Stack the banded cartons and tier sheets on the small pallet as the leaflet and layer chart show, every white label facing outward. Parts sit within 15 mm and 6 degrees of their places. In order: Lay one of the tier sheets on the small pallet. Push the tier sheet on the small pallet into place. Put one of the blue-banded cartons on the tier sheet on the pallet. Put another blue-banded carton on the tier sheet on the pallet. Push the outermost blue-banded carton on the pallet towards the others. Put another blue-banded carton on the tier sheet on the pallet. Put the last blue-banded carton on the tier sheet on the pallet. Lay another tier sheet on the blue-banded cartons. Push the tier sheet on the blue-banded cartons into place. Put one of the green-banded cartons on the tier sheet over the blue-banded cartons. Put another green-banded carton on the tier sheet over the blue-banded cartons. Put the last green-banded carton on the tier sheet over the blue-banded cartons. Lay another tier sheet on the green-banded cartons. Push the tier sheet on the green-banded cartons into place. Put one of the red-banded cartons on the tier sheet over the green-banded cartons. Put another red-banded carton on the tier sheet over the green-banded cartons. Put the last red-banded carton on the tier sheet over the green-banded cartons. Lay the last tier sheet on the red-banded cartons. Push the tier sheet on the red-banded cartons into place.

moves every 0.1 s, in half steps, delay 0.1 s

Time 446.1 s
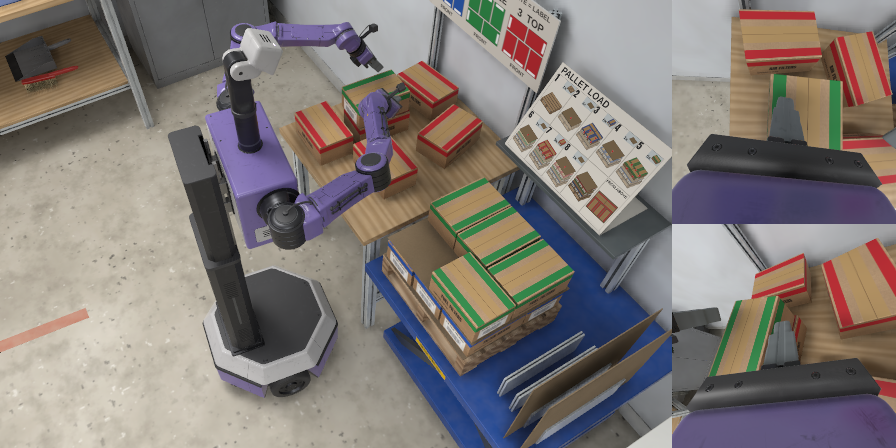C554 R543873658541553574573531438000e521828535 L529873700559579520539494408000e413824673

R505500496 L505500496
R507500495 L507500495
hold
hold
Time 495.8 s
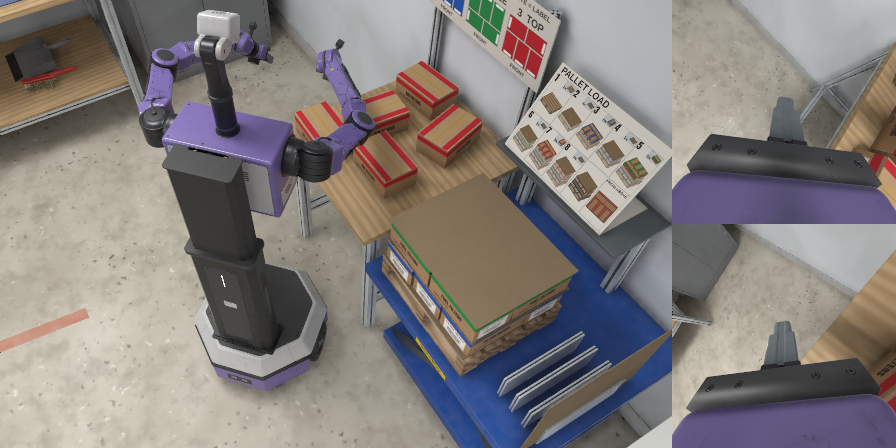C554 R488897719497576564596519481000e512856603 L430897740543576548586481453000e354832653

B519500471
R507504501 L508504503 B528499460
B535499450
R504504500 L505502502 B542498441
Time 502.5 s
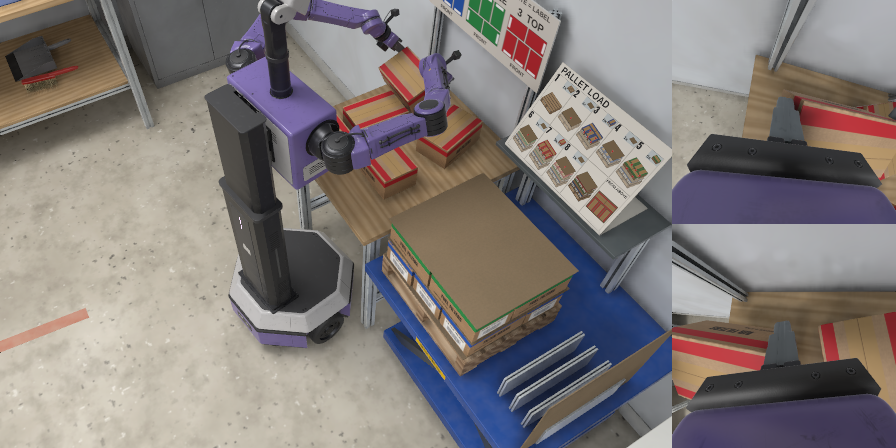C554 R593880689533576556571518432000e565820577 L559880733562576519548482414000e443819715

R463380483 L477376466
R463378483 L477376466
R463380483 L477376466
R462382477 L475382461
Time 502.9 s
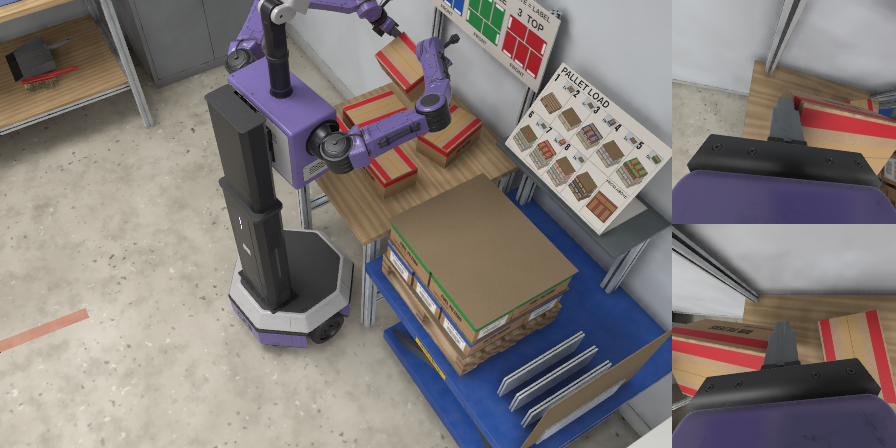C554 R588860686533576556571518432000e564810572 L554861729562577519548482414000e437810715

R462392470 L474388452
R460408452501496502500 L470404432497500497500
R460424430501494502500 L465420411
R457444407501492502500 L461442386494498496500
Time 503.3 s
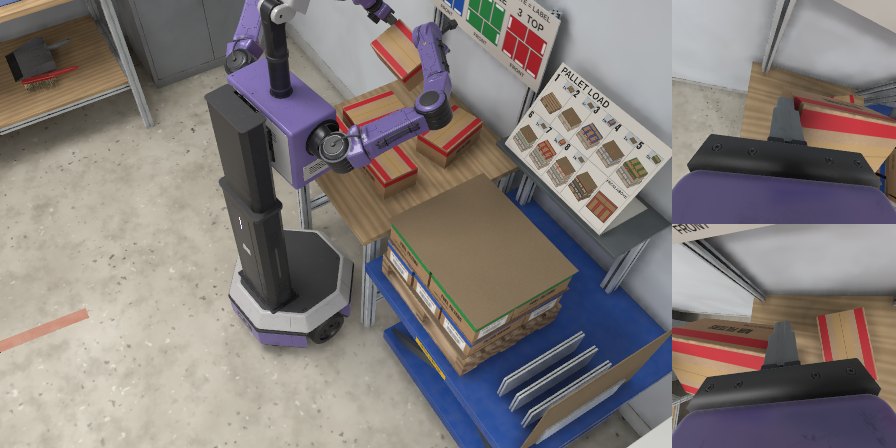C554 R583845678532576556572519433000e564803563 L549845721562576518548482414000e431803713

R457458392501492502500 L456456369493498494500
R456468384501492502500 L454464359493496494500
R456472380500490500500 L453468355493496494500
R456472380498490501500 L453470355493496494500
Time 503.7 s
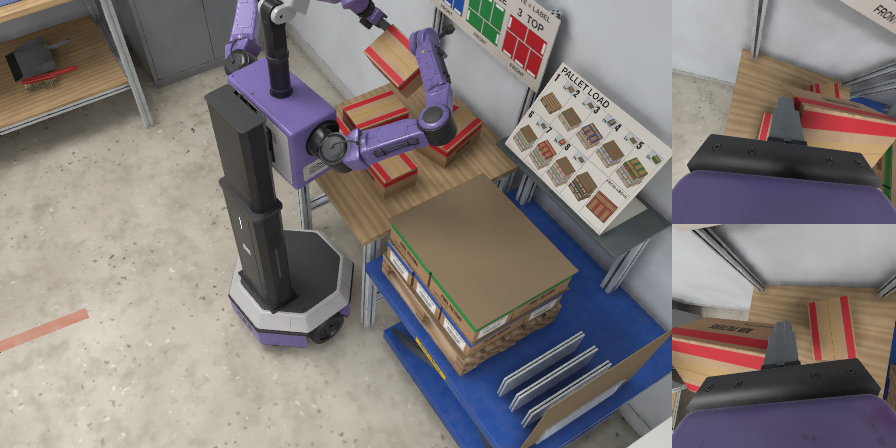C554 R578839662530576558575519436000e564801549 L542840703563576518550479416000e426799712

R456474380499490503500 L451470356493496494500
R454474380499490503500 L453468355493498494500
R454474380499490503500 L451470356493498494500
R454474378498490501500 L453470355493498494500
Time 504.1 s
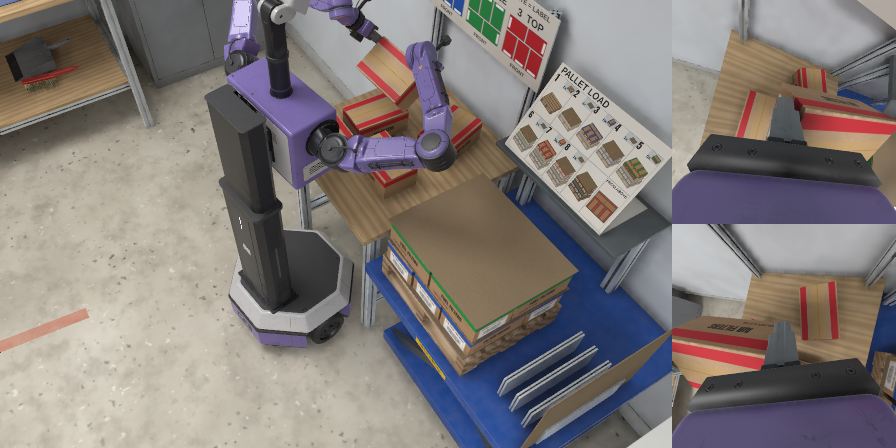C554 R572834641527576559578519441000e561805528 L533835681564575518552476418000e423793709

R456476380498490501500 L452470360493496494500
R458478390498492501500 L457472366
R462480403499492503500 L462474382495498493500
R469486426 L472480408
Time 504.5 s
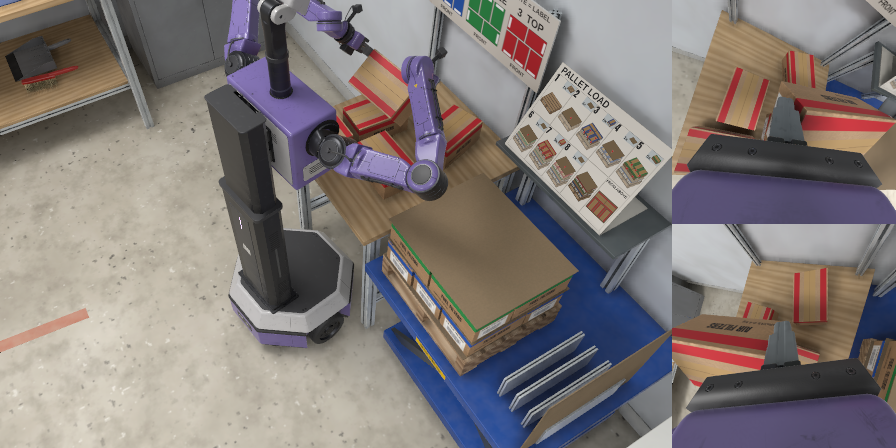C554 R565829619524576561582519445000e553816507 L524831657565574519554473420000e426784702

R476492452 L482486436496500495500
R484498476 L492490464
R494498490498500501500
L499500498497500499500
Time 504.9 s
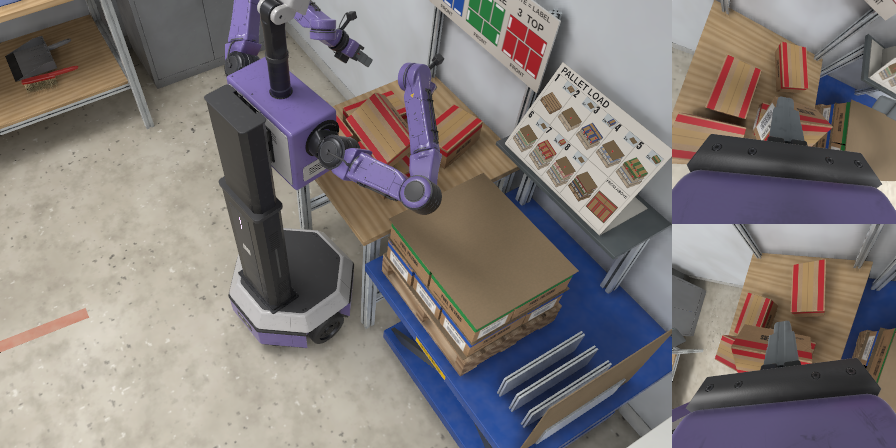C554 R562828613522576561582519446000e551820503 L522829649566573518554471421000e428781699

L500500500
hold
hold
R496502506498502501500 L500502506500504500500
R493508514496508502500 L504508514498508501500
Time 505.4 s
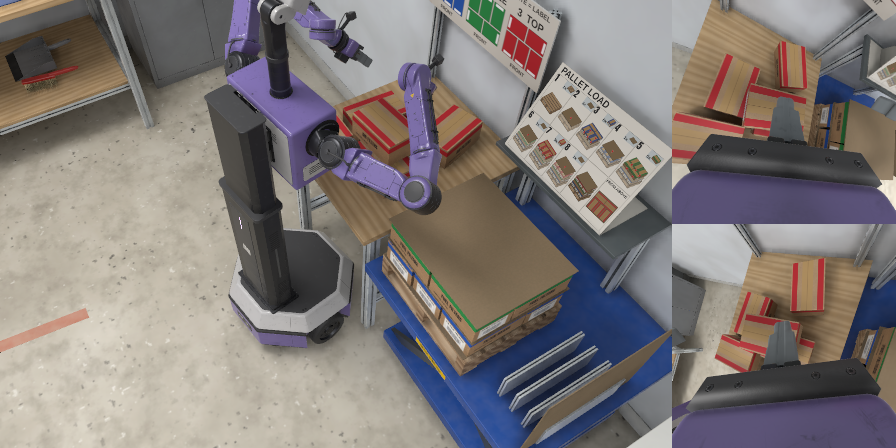C554 R562828613522576561582519446000e551820503 L522829649566573517553470421000e428781700

R484518528493516505500 L508518529499516503500
R474528541492524508500 L511528543498522505500
R465538556490532513500 L516538558497530508500
R458544565488538514500 L519544566497536508500
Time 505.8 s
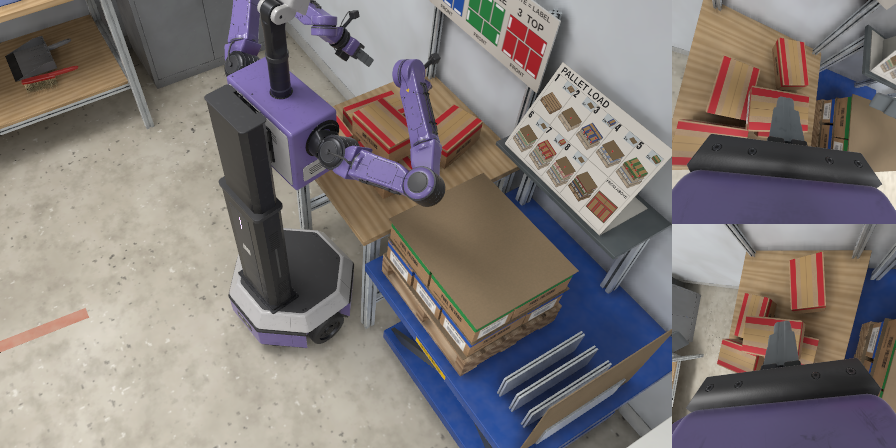C554 R558832619525580555574520436000e554813509 L524833654566575509545471415000e425788705

R456546570487542516500 L521548571498540510500
R454548571488544518500 L522548573498540510500
R454548571490544517500 L523548575498540512500
R453550569492544518500 L522548573498540510500
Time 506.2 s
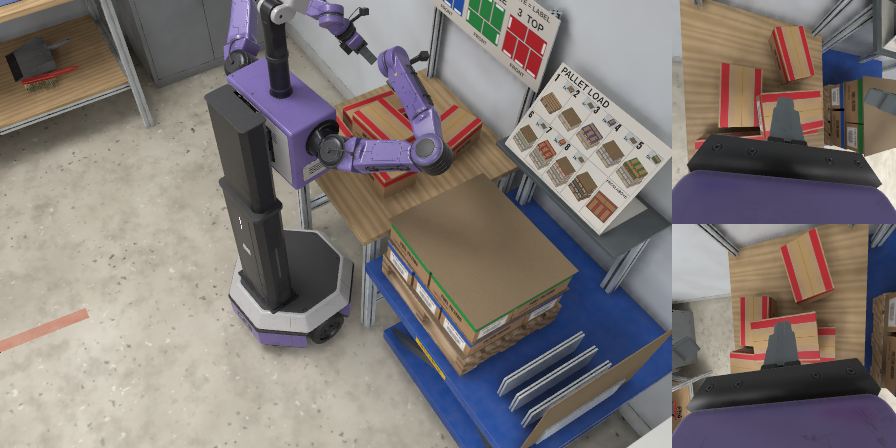C554 R551840631529586542554521419000e559800527 L527841666561579493526472408000e421798712

R453548569492544518500 L522548573500542511500
R453548569495544519500 L522548573501542508500
R454548571496544521500 L522548573502542510500
R454548571498544520500 L522548573502542510500
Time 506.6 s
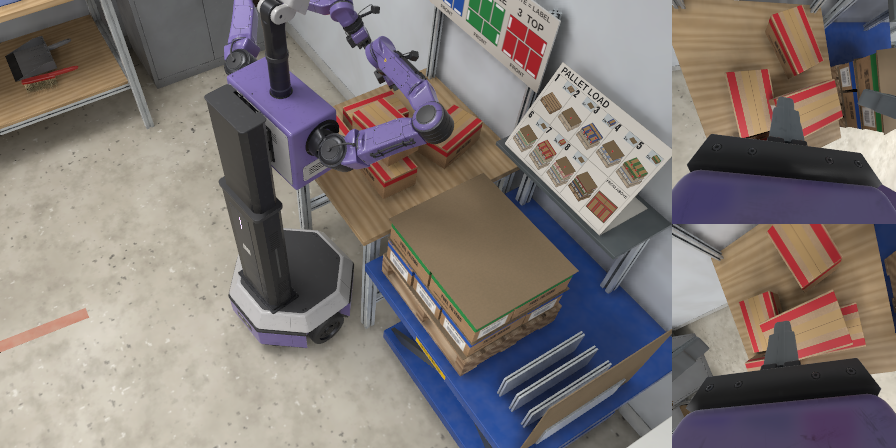C554 R543849642529591531529522407000e560793548 L531849679553582479505472404000e422806715

R454548571498542520500 L522548573502542510500
R455548569500542520500 L524548572504542509500
R456548570502542521500 L522548573504542509500
R456548570502544521500 L522548573506542508500
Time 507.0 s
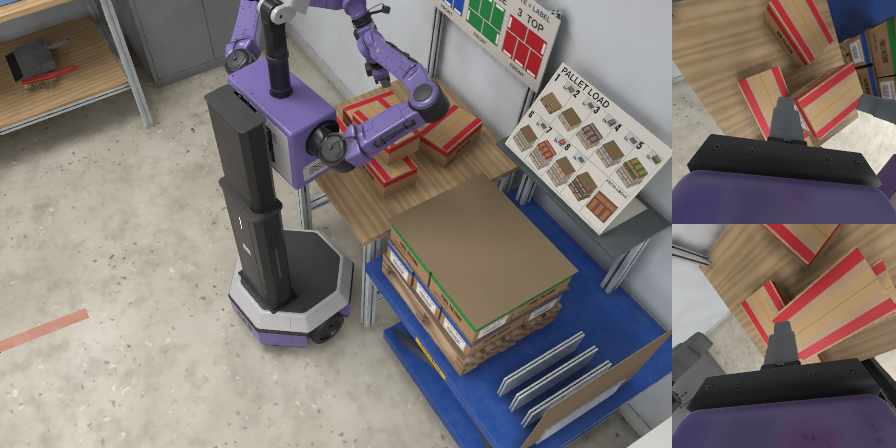C554 R535857654525594523503523403000e558794567 L535857691542585469484473405000e429810716

R454548571505544522500 L522548573506542508500
R454548571505544522500 L524548572508542508500
R454548571507542521500 L524548572508542508500
R455548569508542520500 L523548571508540508500
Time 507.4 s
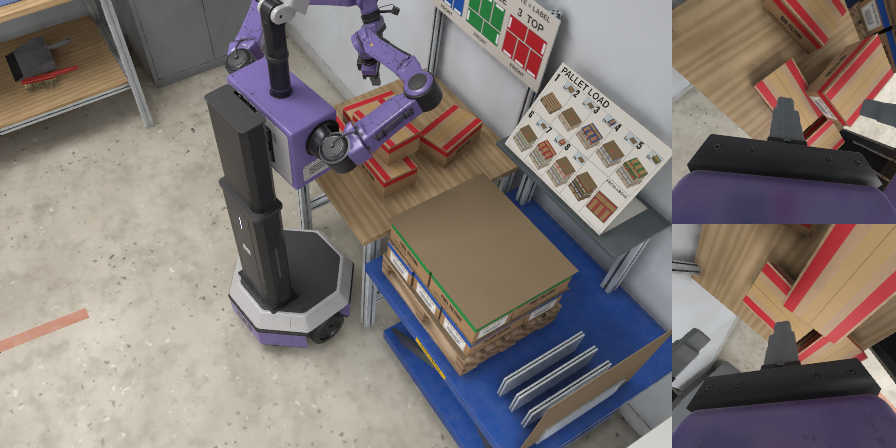C554 R529864665519596519479523405000e556798578 L538864702530588463465475410000e436812715

R460544564510540518500 L521544565508538508500
R465538556509536516500 L518540558507534506500
R475528543507526512500 L511530543506526504500
R484518528506518508500 L508518529504516500500
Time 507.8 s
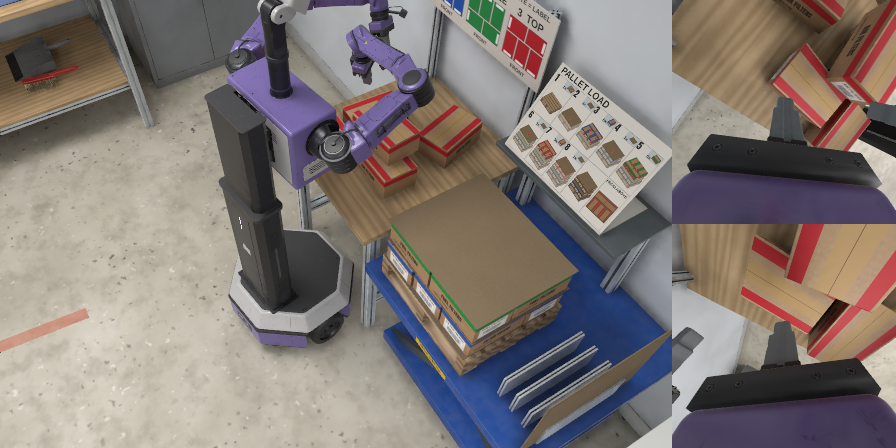C554 R521872676514597520454524414000e553806592 L542872713518590461446476419000e452816710

R491510515 L504508514504508500500
L502502506
hold
hold
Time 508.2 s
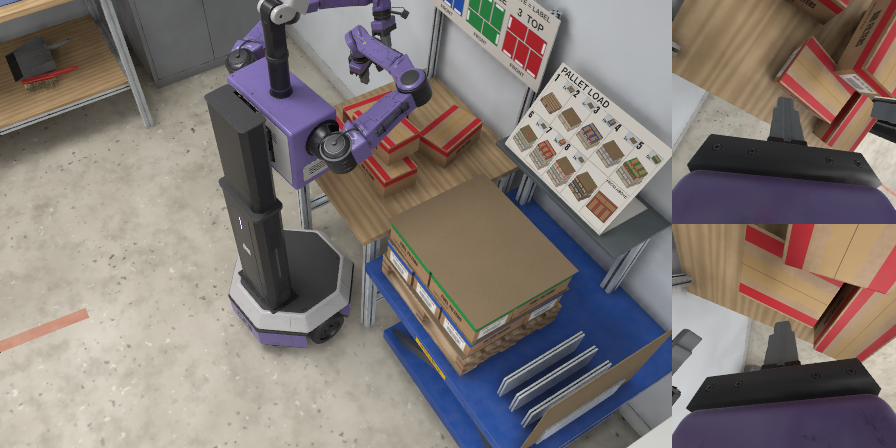C554 R520873678513597521450524417000e552807593 L543873715516591462443477421000e454817709

L500500500500500500500
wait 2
B498500496
L500500500 B491500485
B482501468
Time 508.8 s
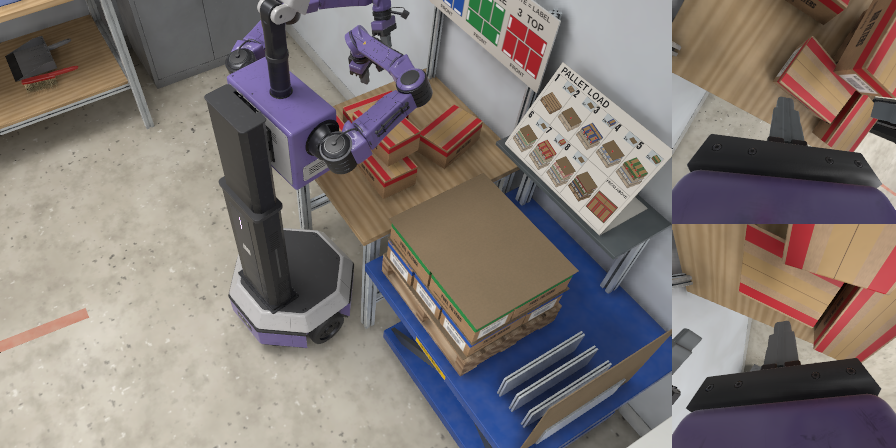C554 R521873677513597520450524417000e551807591 L543873714516591462443477421000e455817709

L500496494 B472501452
R499496492 L501494491 B465502440
R500496494 L501496493 B459502433
B457503427
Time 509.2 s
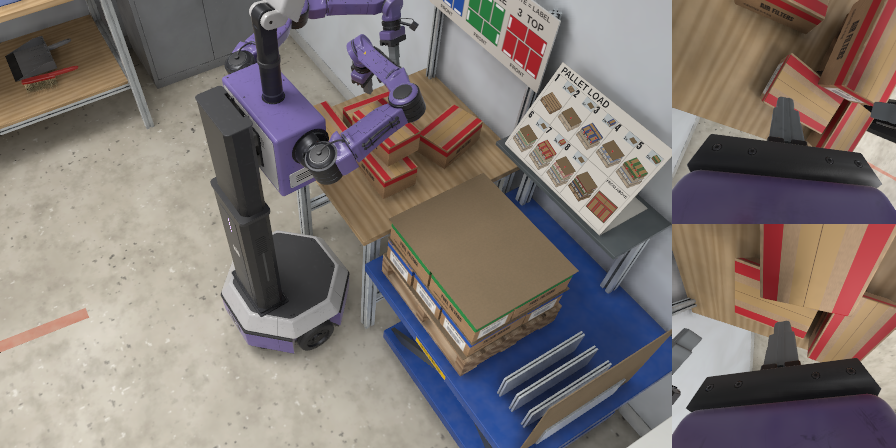C554 R523873659515597519438524425000e540807566 L551873692510591460432477431000e464817698

B457503427
R500500500 B460503431
B465502441
L499500503 B472501454
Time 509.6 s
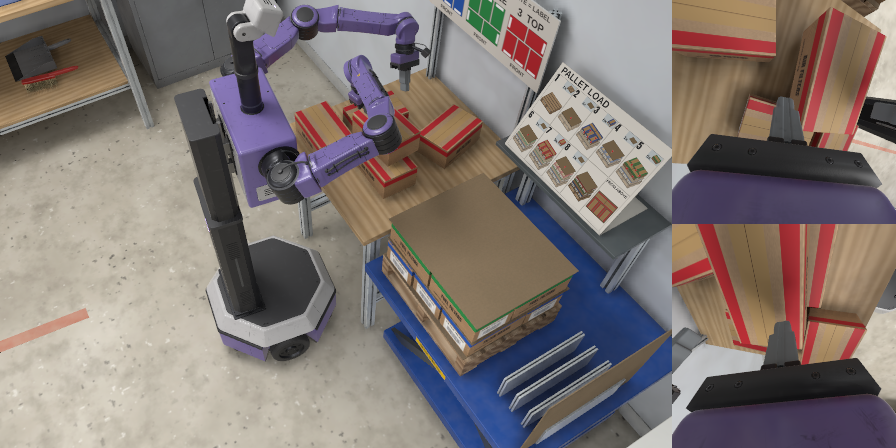C554 R522873634519597516426524437000e524807544 L555873662503591459420477444000e470817686

B481501469
R500502506 L500502506 B491500485
L500502506
hold
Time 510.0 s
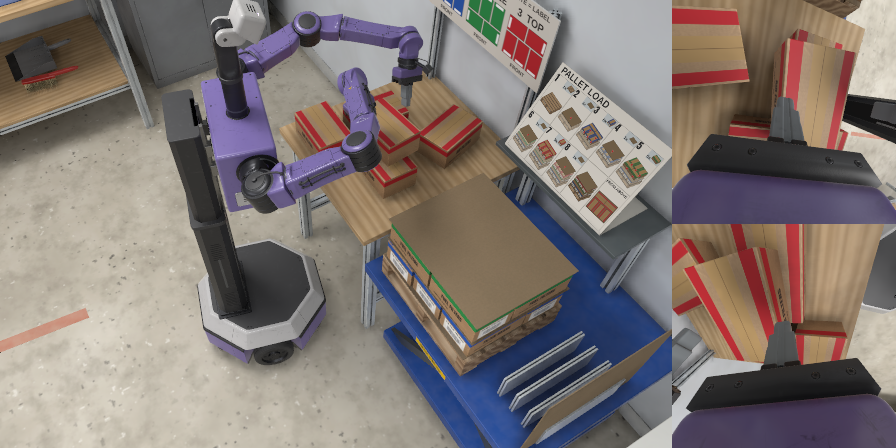C554 R519873622520597514420525445000e513808532 L554873646499591459415477452000e472817678

hold
hold
hold
L500500500
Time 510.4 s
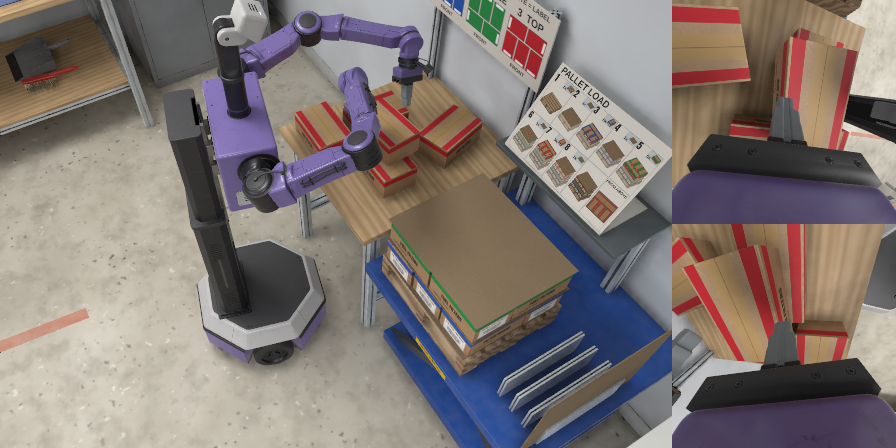C554 R519873623520597514420524445000e513808532 L555873647499591459415477452000e472817679

hold
hold
hold
hold
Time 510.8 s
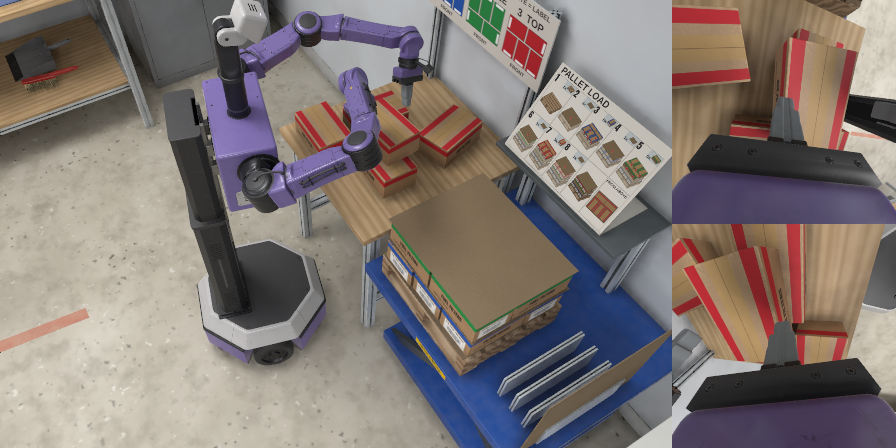C554 R519873622520597514420524445000e513808532 L555873647499591459415477452000e472817678

R501510502 L501510502
R502524506 L500524506
R503548507500498500500 L502548510500498500500
R506566508 L502566510
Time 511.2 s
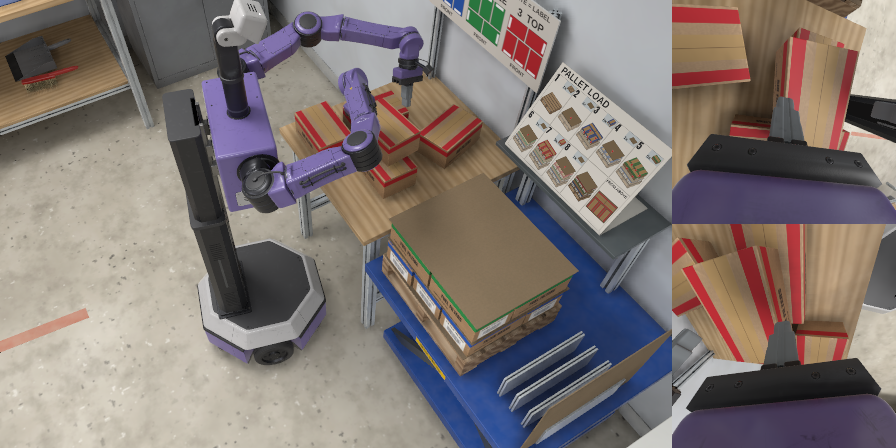C554 R519875623520597514420524445000e513809533 L555875647499591459415477452000e472819679

R506574508 L498574505
R508570508 L496568500
R508550508 L492550497
R509530505 L491530495
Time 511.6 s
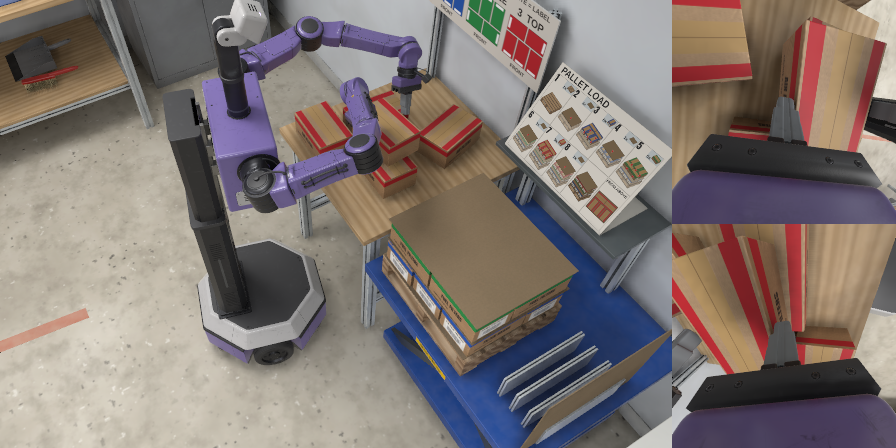C554 R521887624520597514421524444000e514816535 L555887648499591459416477451000e473824679

R513512510 L485512491
R518504512 L481504486
R515500511 L484500487
hold
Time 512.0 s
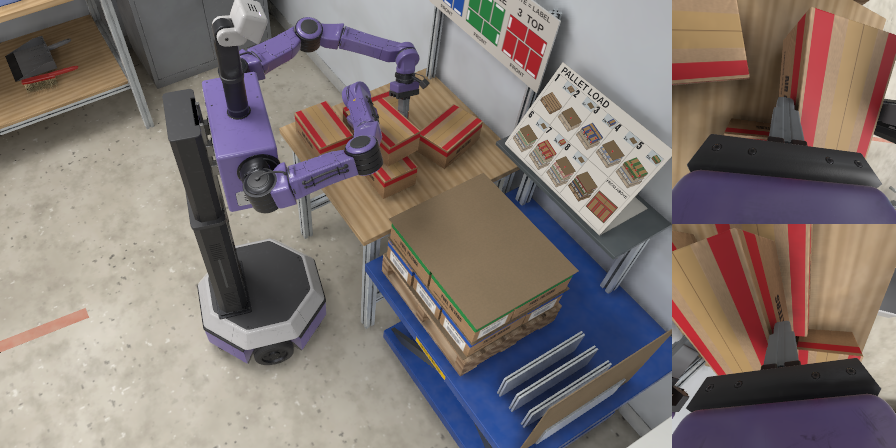C554 R522889625519597513420523444000e514817537 L553889647500591459416478451000e471824682

hold
hold
hold
R511492506 L489494489
R510482504 L489484489
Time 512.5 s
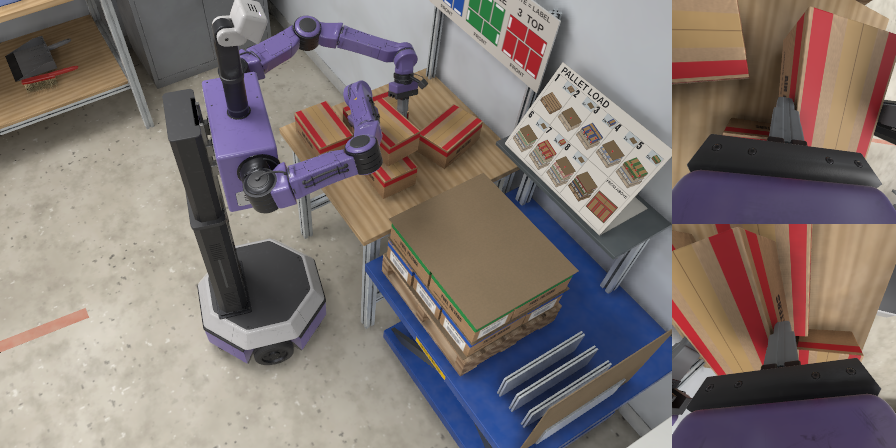C554 R522889626518597513420522444000e514817537 L553889647501592460416479450000e471824682

R509464501503498497500 L488466486498500505500
R507446491503494497500 L483450479496498506500
R502440469505488496500 L472444464496490506500
R497442447505482496500 L461446449494484507500
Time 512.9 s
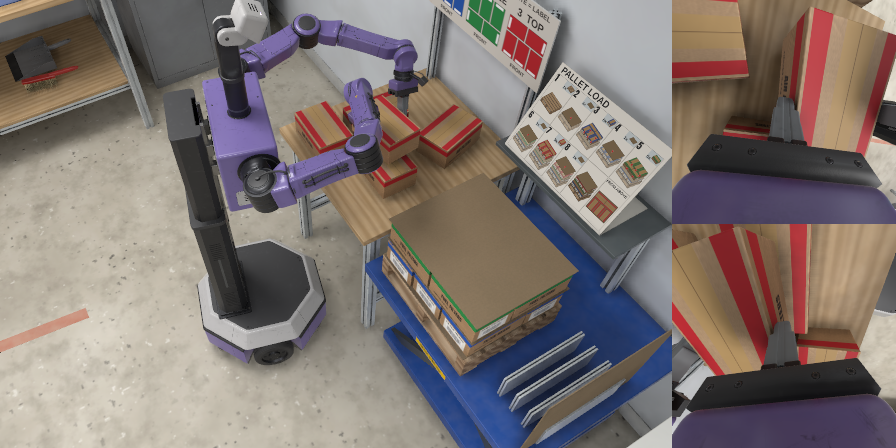C554 R522885624517598512421521442000e514813534 L552884647501592460417479449000e469820683

R493450425505472496500 L450454432492476508500
R489458411505466496500 L441462421490472506500
R487464401503462497500 L435468412490468506500
R486466398503462497500 L431470407490466506500
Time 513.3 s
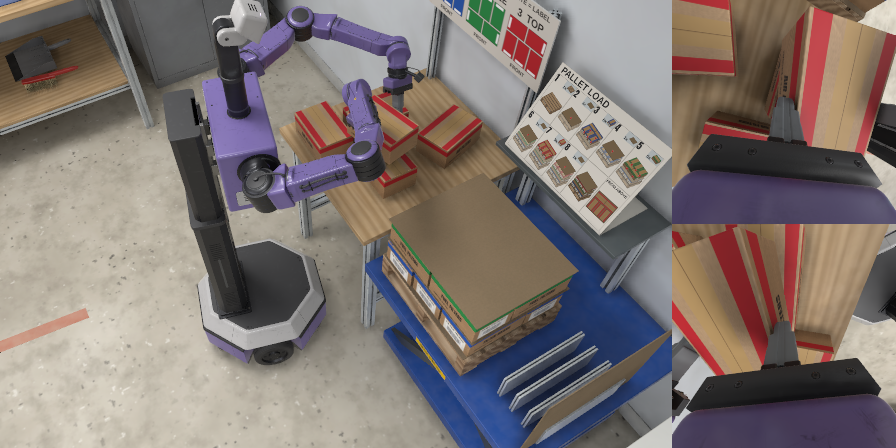C554 R519877611516598515431522431000e515809518 L546877638506591459426477437000e463816689

R485466396504460498500 L430470406490466508500
R487466395506460498500 L428470404488466507500
R487466397506458498500 L427468403488464507500
R486466398506458498500 L426468401487464505500
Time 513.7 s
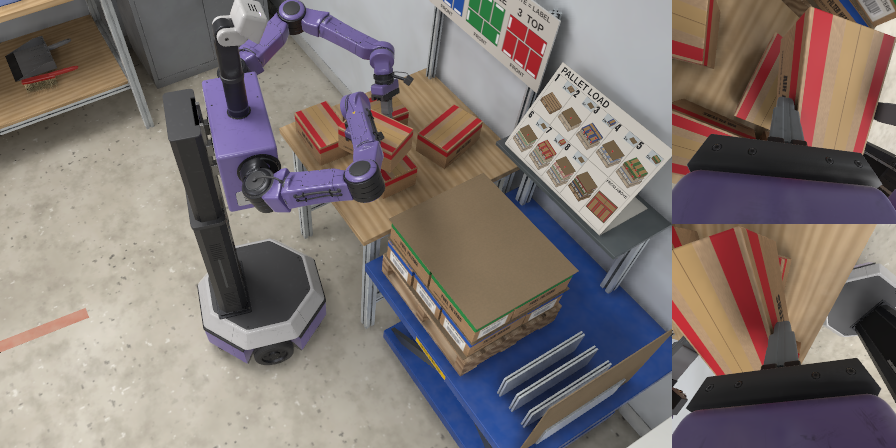C554 R516872593512598519449522417000e512808497 L536872625513590458441473424000e457813692

R486466400506458498500 L427468398487464505500
R490468402506460498500 L432470398487466505500
R503468408504462498500 L448470400489468505500
R520472412504464498500 L466472404488470503500
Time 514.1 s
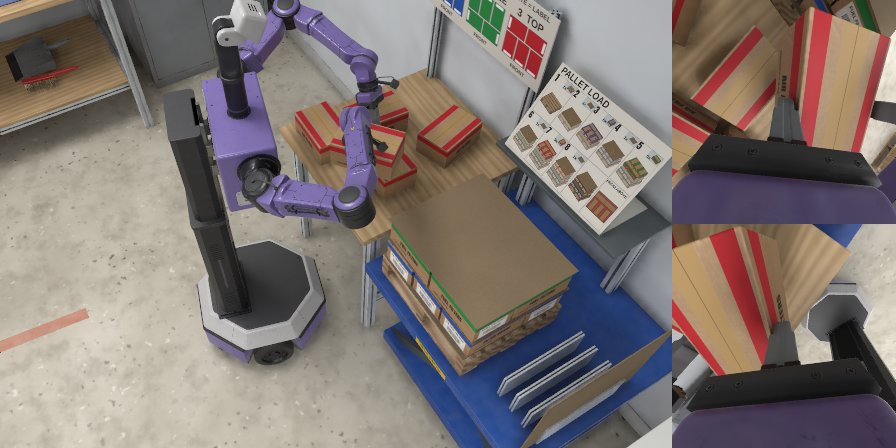C554 R513868575507597521469523408000e503809478 L525868611520588458460468414000e455809692

R545472421504466498500 L495476409490472502500
R564476426504468500500 L518478412489474500500
R577476431504470500500 L536478414489476500500
R585478434504470500500 L544478414489476500500
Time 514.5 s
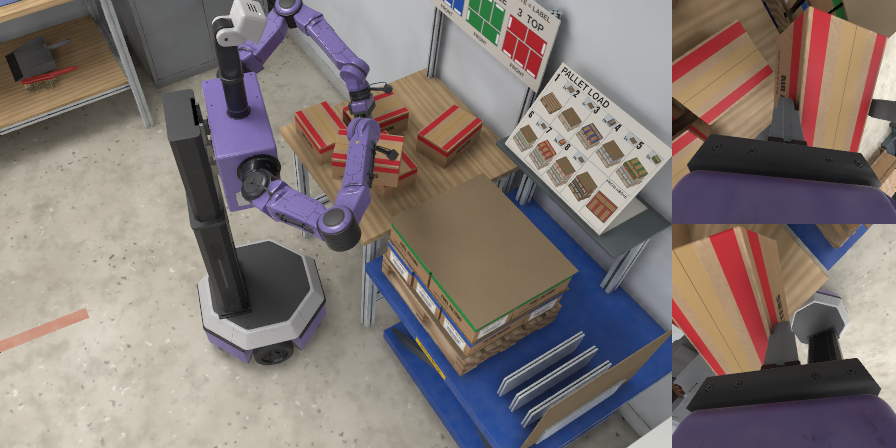C554 R520864560503597522488522403000e495812467 L525864598527587460476465409000e461805685

R586478436504472500500 L547478415489476500500
R586478436504472500500 L549478415490476498500
R586476436504472500500 L550476412490476498500
R587476438504470498500 L552476411490476496500
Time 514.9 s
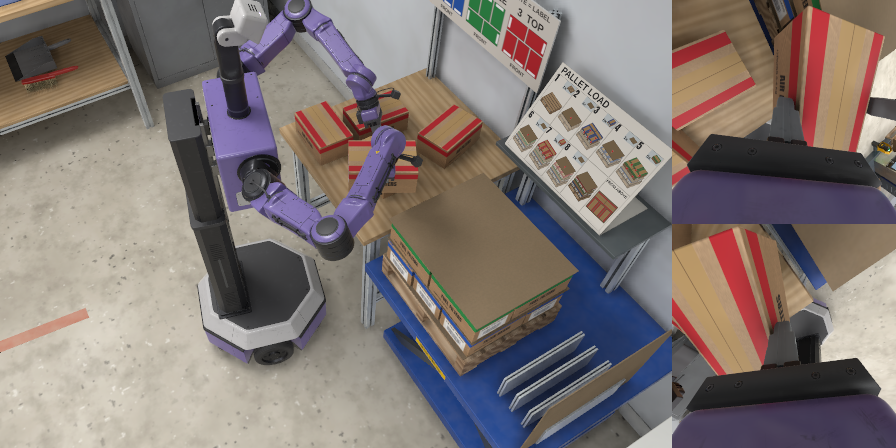C554 R534860548499597522503522403000e492813464 L533861586532587461491462408000e469802674

R587476438504470500500 L552476411490476496500
R585478439504470500500 L554476410490476496500
R583476439504472500500 L554476410491476495500
R583476439504472500500 L555474408491476495500
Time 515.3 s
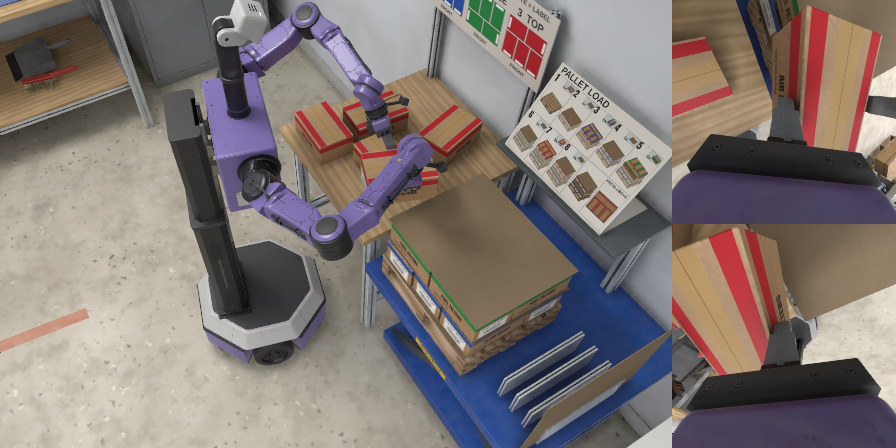C554 R549857536495597522519523405000e493812465 L542858573538585464504459409000e476800661

R584476441504470500500 L554474406491476495500e528492400
R584476441503470501500 L556474405491476495500
R583476444503470501500 L557476407491476495500
R579480445503472501500 L556480410491476493500
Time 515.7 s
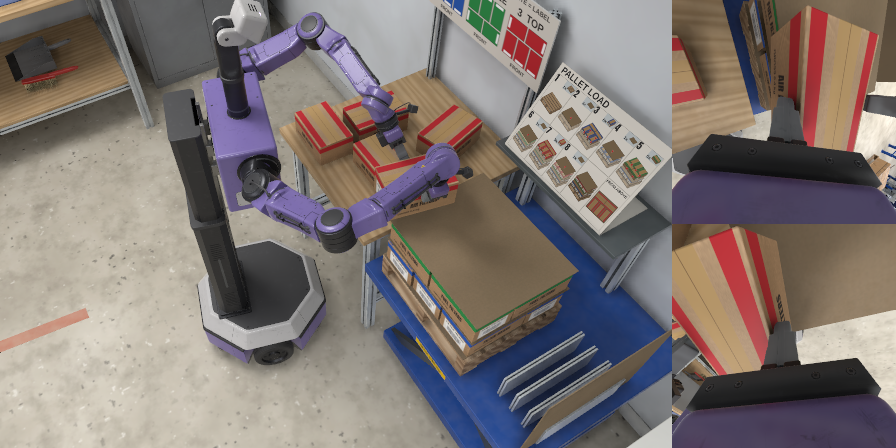C554 R564854524492597521535523409000e497809471 L551854560544584468518457411000e480799644

R568488454504474500500 L549488419492478492500
R553496467504478500500 L539496432493484494500
R534504482 L528504452495490493500
R516508496503492501500 L517506469496494495500
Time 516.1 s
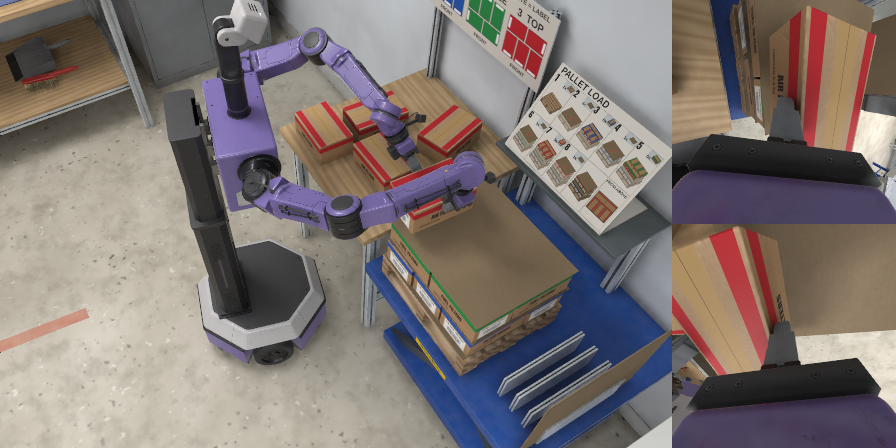C554 R576853515489597520547523415000e503807478 L558853548549583472528455415000e481802630

L508506484
hold
R493496514503498503500 L502498490
hold
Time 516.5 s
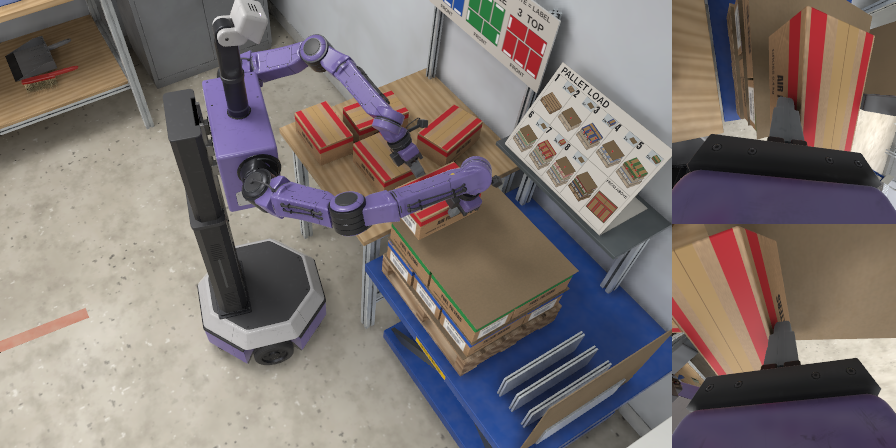C554 R578854514489598519548522415000e503808479 L559855546550582473530454416000e482803628

hold
R492498512
R493504514 L503502492
R493514514 L501512493
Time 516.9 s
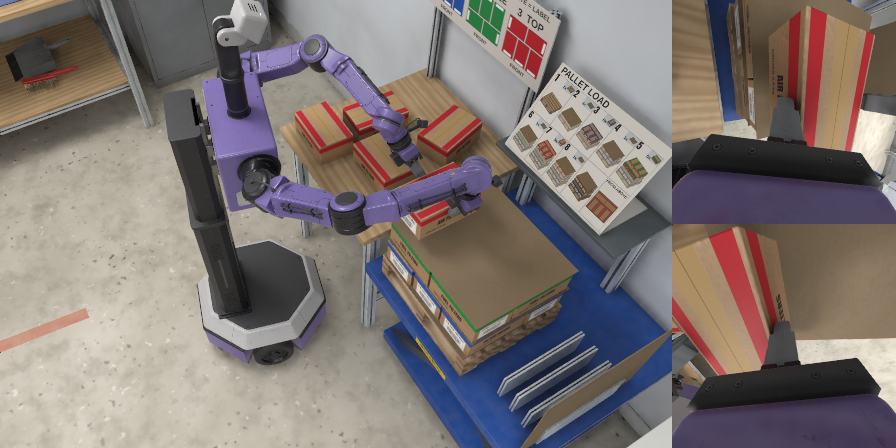C554 R578854514489598519549522415000e503808479 L559855546550582473530454416000e482803628

R494528516 L502528495
R494544516 L504544494
R494550516 L504552494
R493550514 L503550492
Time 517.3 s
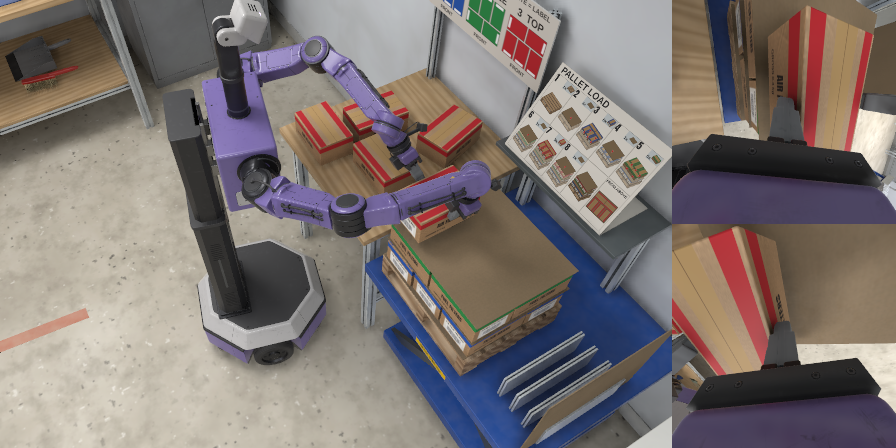C554 R578861514489598519549522416000e504810478 L560861547550582473530454416000e483805629

R493540514 L502542490
R491534515 L501534493
R491524515 L501526493
R490518513 L501516493
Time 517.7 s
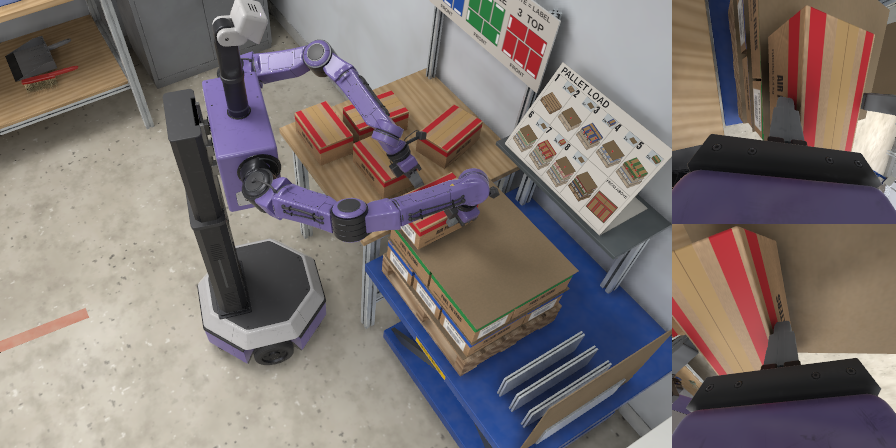C554 R578868514489598519549522416000e504813477 L559868547550582473530454416000e484808629

R492508512 L502508490
hold
R493500514
hold
hold
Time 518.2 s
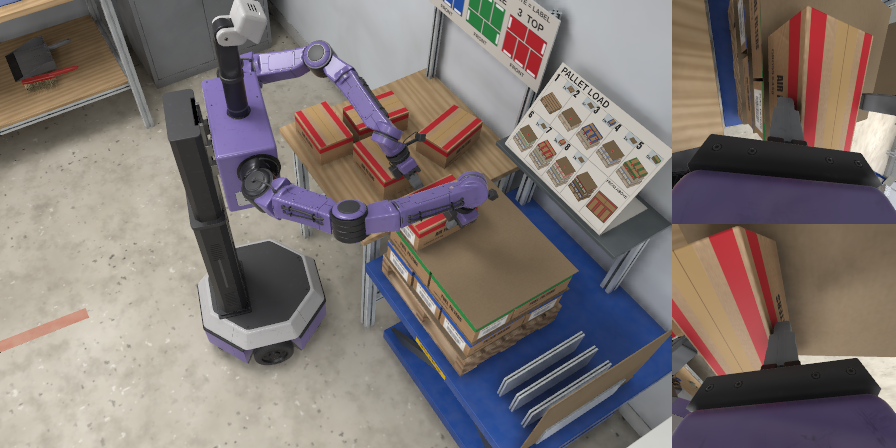C554 R578869514489598519549522416000e504813477 L559869547551582473530454416000e484809629

R499500503 L499502498
R504498494 L495500504
R505490491 L494492507
R505478491 L494480507
R504454494 L495454509
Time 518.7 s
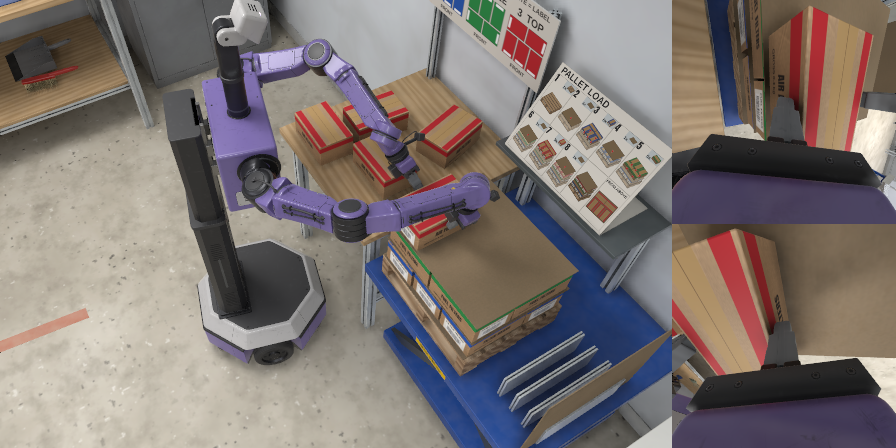C554 R579868513488597521549524416000e505813478 L559868548551581472529453417000e484808631

R506432498502500499500 L495434513
R510422518502498495500 L498422531506498498500
R511426543505498491500 L503426555511496495500
R518446579508498484500 L509444585518492492500e475448534
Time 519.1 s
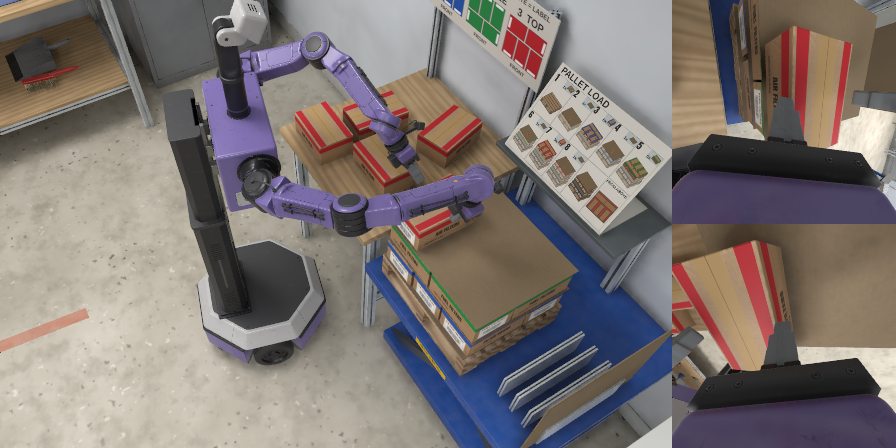C554 R580856515490597522550524417000e505809480 L558857552552581474529455416000e482802634

R521466608513496479500 L516464610524490490500e474450541
R527484632515496474500 L520482630528486488500e472452546
R527492643517496473500 L522490640530486488500
R525496639517496473500 L520496637530486490500
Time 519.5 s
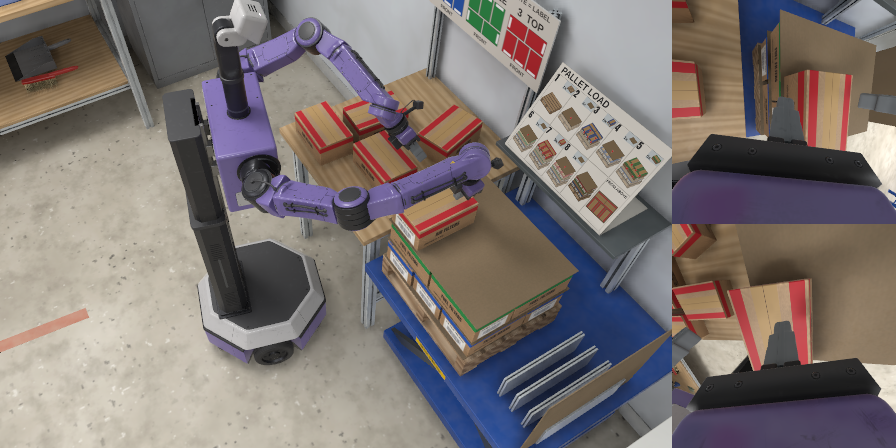C554 R584852534502596529555523420000e507809484 L561852571559580489532465412000e477794642

R522496625516496476500 L518496622528486490500
R517498597514498481500 L512498592521488493500
R512498566512498486500 L508498562515492494500
R508500534 L505498533
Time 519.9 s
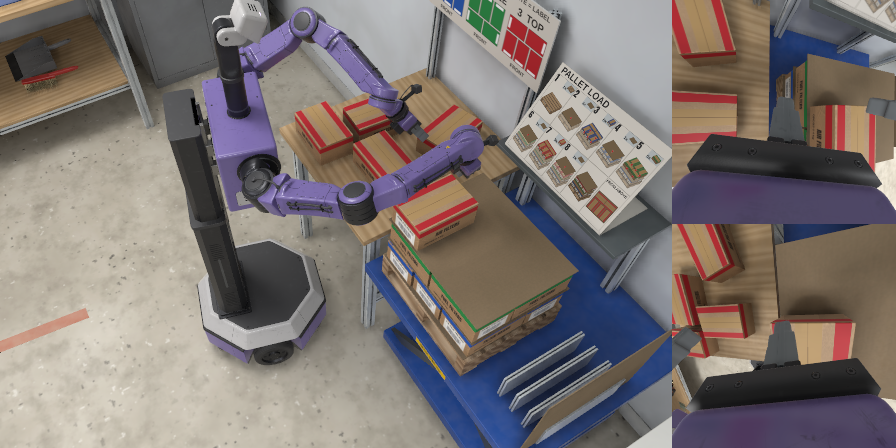C554 R587851551511593535558523422000e509810488 L564852588563578503536474410000e475790646

L502500514
hold
hold
hold
L500500500 B504500505
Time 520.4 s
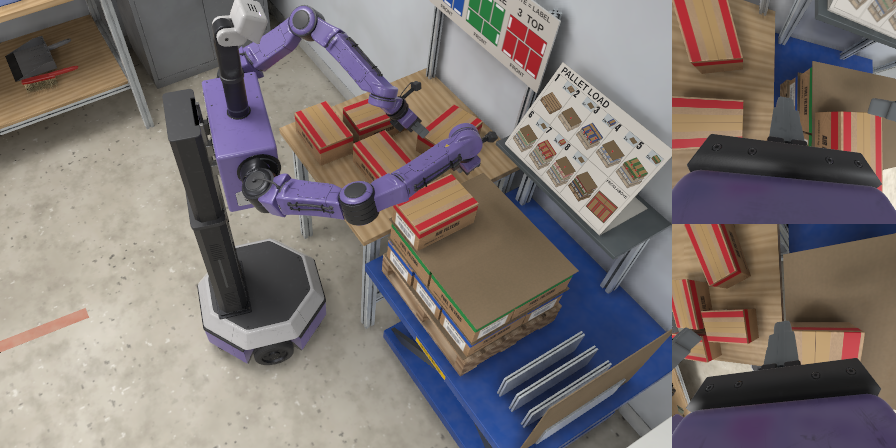C554 R588851554513592538559523423000e510811489 L564851590563577505537476410000e474790647

B517500517
B533501534
R508506510498500501500 L509506507 B546502549
L512510512499498503500 B551503555
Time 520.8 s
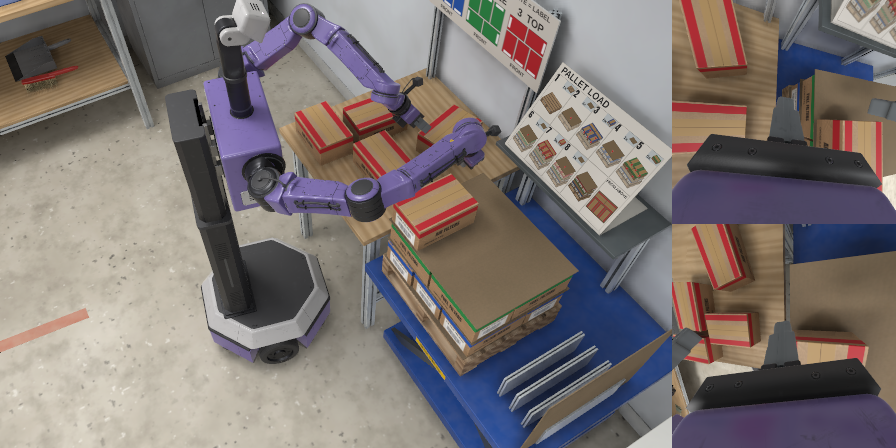C554 R596850565512591539564523427000e527811500 L570851601563577509542476412000e478790655

R505504511 B548502550
B536501537
R491492493 B519501519
L490490487
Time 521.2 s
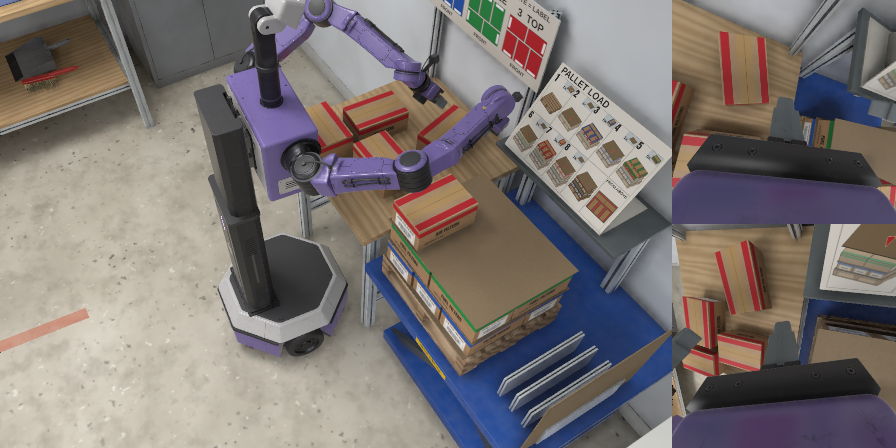C554 R614852597506592539573523435000e549810518 L584853628560578517554476419000e483790666

R488492488
hold
hold
hold
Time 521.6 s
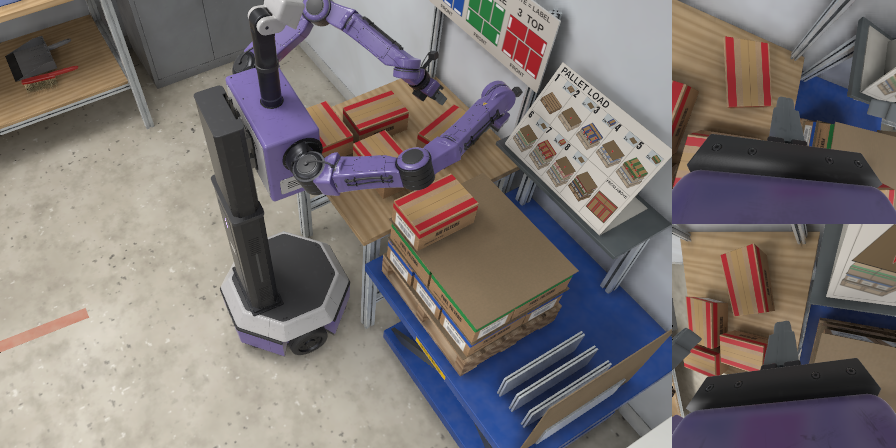C554 R612851595506592540573523436000e548810518 L582851627561577518554476419000e483790666

hold
hold
hold
R500498500
